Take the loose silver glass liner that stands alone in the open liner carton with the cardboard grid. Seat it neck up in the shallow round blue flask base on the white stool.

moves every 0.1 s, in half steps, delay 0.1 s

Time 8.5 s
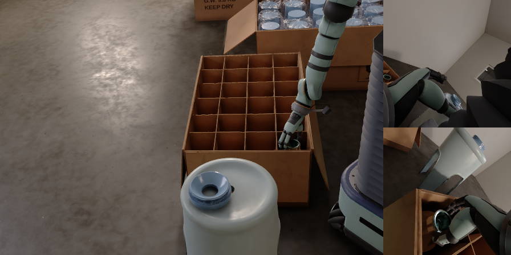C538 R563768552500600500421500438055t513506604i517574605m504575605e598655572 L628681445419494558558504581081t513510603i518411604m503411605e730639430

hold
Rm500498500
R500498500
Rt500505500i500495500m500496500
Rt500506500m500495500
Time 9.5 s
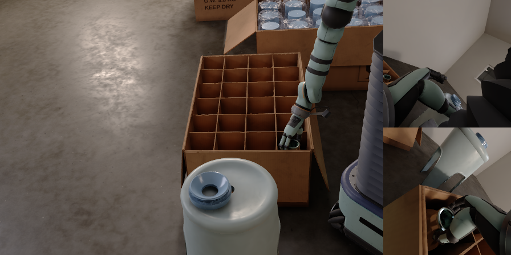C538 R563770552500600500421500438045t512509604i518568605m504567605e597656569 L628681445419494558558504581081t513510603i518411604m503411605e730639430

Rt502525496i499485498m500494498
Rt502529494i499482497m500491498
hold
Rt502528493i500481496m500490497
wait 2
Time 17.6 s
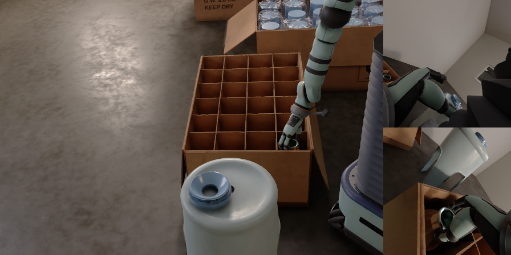C538 R563770553500600500421500438043t513512604i518569605m503568605e595656568 L628681445419494558558504581081t513510603i518411604m503411605e730639430

Rt503531491i499478496m501488498
hold
Rt502531491
hold
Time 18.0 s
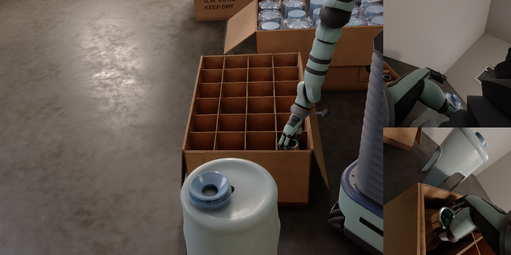C538 R563770553500600500421500438042t513513604i518568605m503567605e595656568 L628681445419494558558504581081t513510603i518411604m503411605e730639430

hold
R500492500
R502484500
R502472500
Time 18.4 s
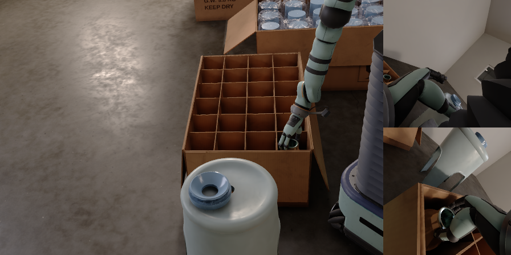C538 R563770553500600500421500438042t513513605i518568605m503567605e597655571 L628681445419494558558504581081t513510603i518411604m503411605e730639430

R502460500
R502446500
R502436500
R502428500
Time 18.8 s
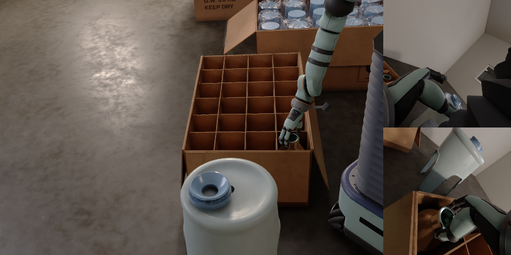C538 R563761553500600500421501438042t513513605i518568605m503567605e604648582 L628681445419494558558504581081t513510603i518411604m503411605e730639430

R502424500
R500422498
R500420498
R502420500
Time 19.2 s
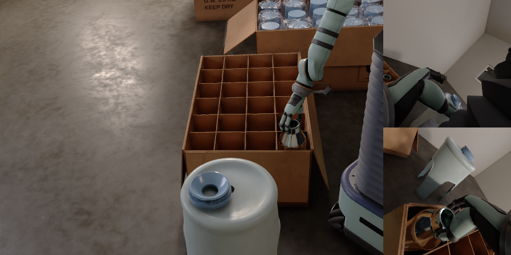C538 R563747553500600501421501438042t513513605i518568605m503567605e611640589 L628681445419494558558504581081t513510603i518411604m503411605e730639430

R502420500
R500420498
R500418498
R500420500
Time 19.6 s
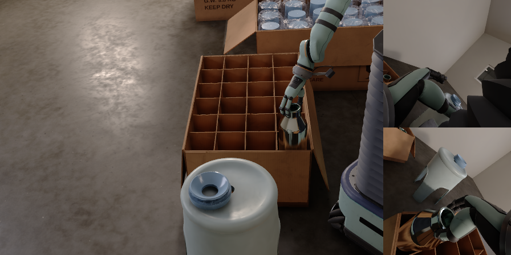C538 R563727553500600500421500438042t513513605i518568605m503567605e619627598 L628681445419494558558504581081t513510603i518411604m503411605e730639430

R500420500
R502420500
R502420500
R500424500
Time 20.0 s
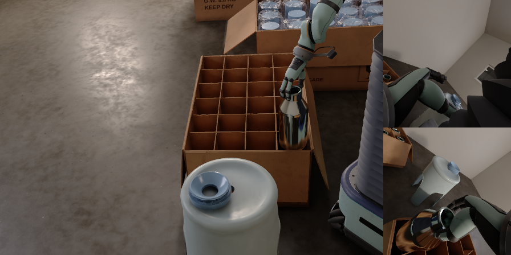C538 R563710553500600500421500438042t513513605i518568605m503567605e623615603 L628681445419494558558504581081t513510603i518411604m503411605e730639430

R500430500
R500442500
R502454500
R502466500
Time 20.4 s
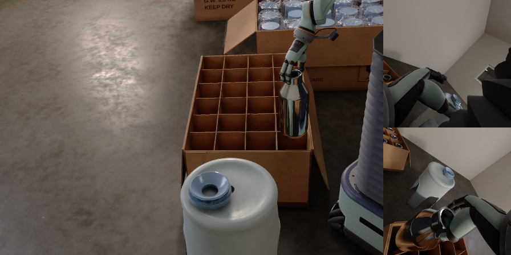C538 R563697553500600500421500438042t513513605i518568605m503567605e624607606 L628681445419494558558504581081t513510603i518411604m503411605e730639430

R500478500
Re506498499
R502494500
hold
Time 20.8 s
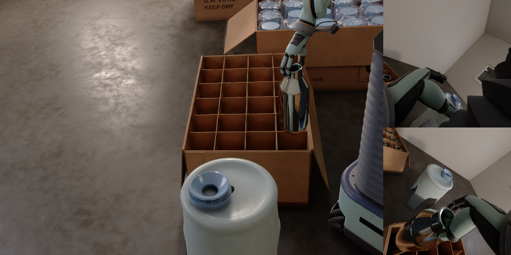C538 R563693553500600500421500438042t513513605i518568605m503567605e625605606 L628681445419494558558504581081t513510603i518411604m503411605e730639430

hold
R496492498
R489486493
R481478488500502500500
